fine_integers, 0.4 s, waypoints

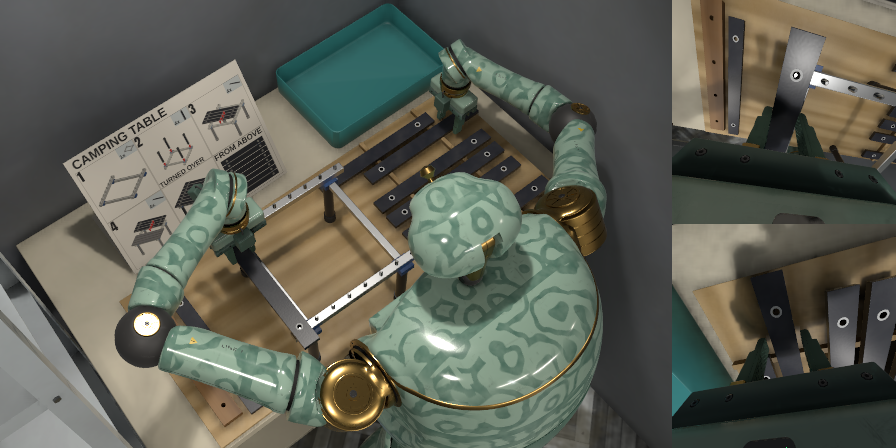R 531 -432 39, 0 1 -100, -100 0 0, 46. L 464 190 212, 0 -1 -100, -1 -100 1, 33. Base. Camera -244 462 1557, 41 -29 -86, -62 -79 -3
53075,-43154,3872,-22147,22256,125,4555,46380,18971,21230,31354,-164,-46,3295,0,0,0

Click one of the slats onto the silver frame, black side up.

52942,-43184,3835,-22143,22250,119,4555,46405,18979,21228,31365,-325,-74,2299,38,9,0
